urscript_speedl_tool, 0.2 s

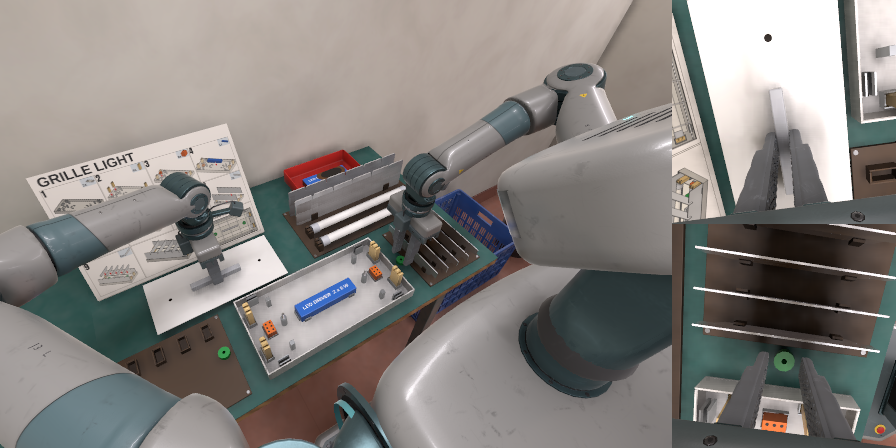R 195 700 548, 0 100 0, 53 0 -85, 35. L -263 699 471, 0 100 0, 54 0 -84, 13. Base. Camera 734, 2 73 68, 100 -3 0

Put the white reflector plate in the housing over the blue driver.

speedl(in_tool([0.000, 0.000, 0.000, 0.00, 0.00, 0.00]), a=5) # right
rq_move(185) # right
speedl(in_tool([0.009, 0.006, -0.070, 0.00, 0.00, 0.00]), a=5) # left
rq_move(243) # left
set_base([0.000, 0.000, 0.00])
